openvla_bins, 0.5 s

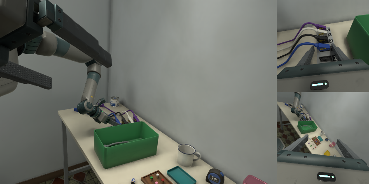R -118 -38 346, 41 26 87, 90 -27 -35, 128. L -134 206 1221, 62 47 62, 56 29 -78, 77. Camera 627, 8 -95 -30

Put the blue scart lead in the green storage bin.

128 128 128 128 128 128 255 128 127 127 128 128 128 91
